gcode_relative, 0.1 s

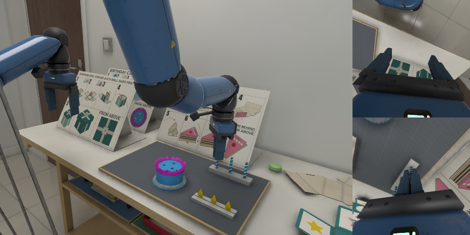R 538 -303 74, 0 0 -100, 84 54 0, 8. L 393 211 187, 0 0 -100, 0 100 0, 94. Base. Camera -149 -434 413, 88 37 -30, 40 -92 4

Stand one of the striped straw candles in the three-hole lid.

T1 G91 G1 X0.7 Y-0.3 Z-0.4 A0.0 B0.0 C0.0 S7.2
